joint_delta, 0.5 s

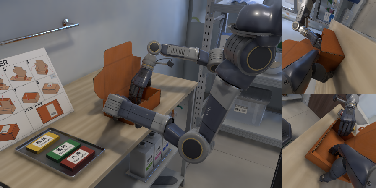R joints 19 49 -51 62 61 -80 -68, 554 -77 784, 9 -13 -99, 1 99 -13, 85, tips 15 -4 125, 21 96 125, 4 97 125, -13 97 122, -27 96 107. L joints 38 26 -41 75 72 -67 -108, 559 123 781, 54 -23 -81, 3 97 -26, 19, tips 14 -30 124, 21 -62 124, 4 -64 125, -12 -67 122, -27 -71 109. Torso joints 542. Base. Camera -22 970 1372, 44 -79 -43, -87 -50 2

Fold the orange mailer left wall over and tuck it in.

R500500499500499501501499t500502499i500500500m500501500r500500500l500502500 L498501501497501503497544t502524500i500478501m500480500r500482500l500484499 B500500500
